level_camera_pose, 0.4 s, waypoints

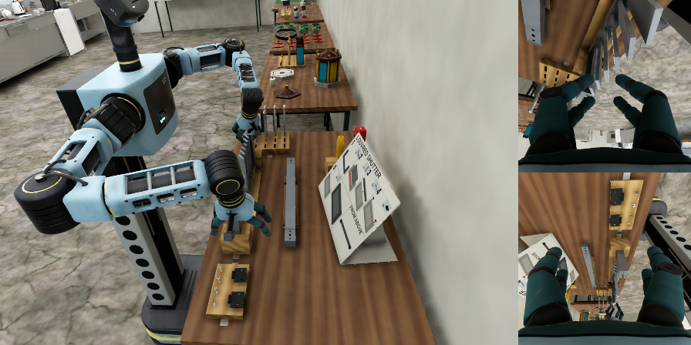R -86 553 545, 3 95 31, -100 0 9, 112, tips 19 -66 131, 19 66 131, -19 66 131, -19 -66 131. L -100 627 1120, -18 90 39, -90 0 -43, 28, tips 18 22 131, 19 -22 131, -19 -22 131, -19 22 131. Base. Camera 892, -4 59 81, 100 8 0
R479638386503595531400500509112t500500500i500500500m500500500r500500500 L475657530482590539410500457028t500500500i500500500m500500500r500500500 B500500500

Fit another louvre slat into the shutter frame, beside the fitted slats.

L484657571493590544401500483028
